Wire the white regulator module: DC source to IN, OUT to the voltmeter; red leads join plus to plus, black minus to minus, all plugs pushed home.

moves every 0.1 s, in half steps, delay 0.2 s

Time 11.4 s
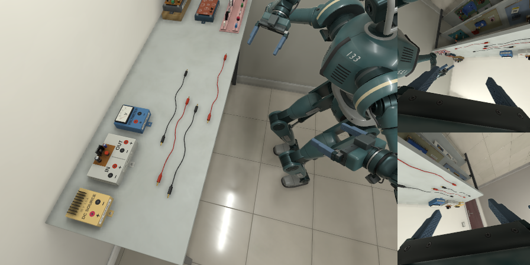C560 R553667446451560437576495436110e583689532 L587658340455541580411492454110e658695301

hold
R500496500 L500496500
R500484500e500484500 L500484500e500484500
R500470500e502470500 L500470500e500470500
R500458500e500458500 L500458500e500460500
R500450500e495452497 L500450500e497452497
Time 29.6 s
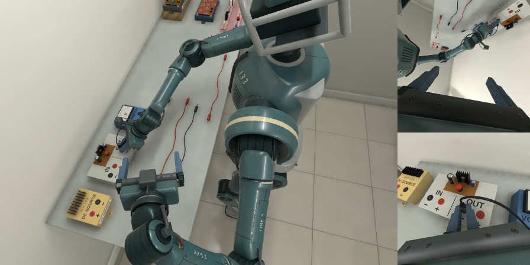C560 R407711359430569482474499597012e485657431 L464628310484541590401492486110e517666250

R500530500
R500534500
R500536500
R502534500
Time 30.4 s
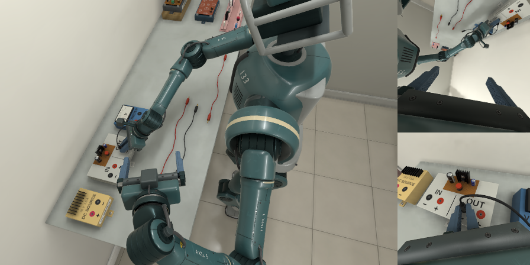C560 R407712359428567482474499597012e485658431 L464628310484541590401491486110e517666250

R500504500
hold
hold
R502500500501500496500
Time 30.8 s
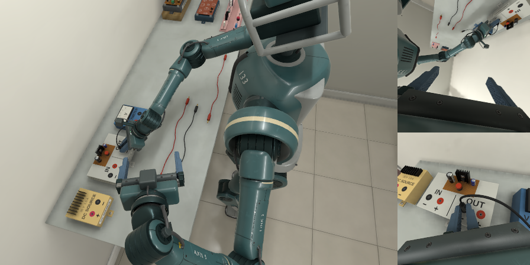C560 R407712359429568482474499597012e485657430 L464628310484541590401492486110e517666250

R502498500
R502496500
hold
hold
R500500500500500500500
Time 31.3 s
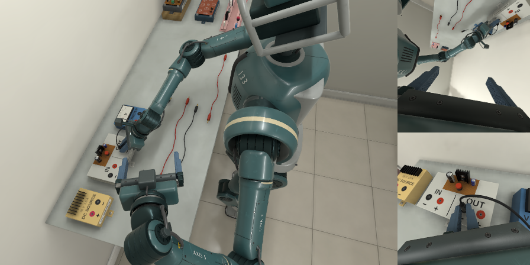C560 R407712359430570482474499597012e485657430 L463629310484541590401492486110e517666250

hold
hold
hold
R502500500500500500514
hold
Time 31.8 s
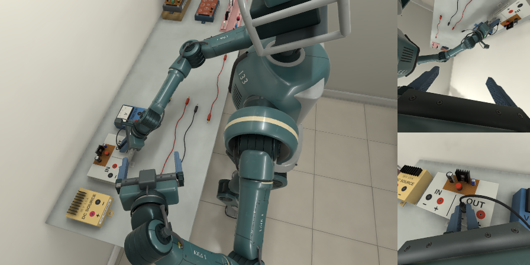C560 R407712359430569482474499597012e485657430 L464628310484541590401492486110e517665250

hold
hold
R503496503 L500506502
R513490505 L498516510
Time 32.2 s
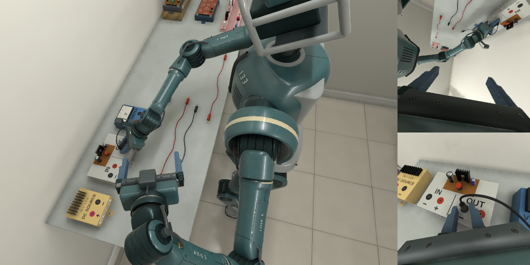C560 R407712359430569482474499597026e485657430 L464628310484541590401492486110e517666250

R529480510 L495532522
R547470518500500498500 L490552537
R561462531495504495500 L485570550500500500491
R573458542484510490500 L480584563
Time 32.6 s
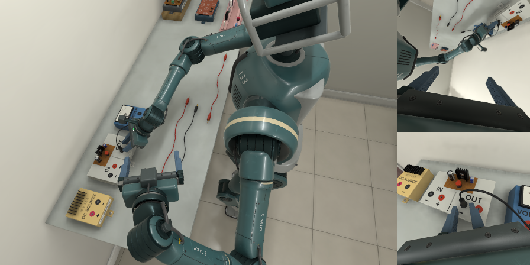C560 R413708361431570482474500597026e485655437 L462636314484541590401492486110e519669251

R579458551470518486500 L474590572500500500487
R576462557463524480500 L467592577e505508505
R571466560460526475505 L467588581498502500490
R568470565461528473500 L474582586496504499500
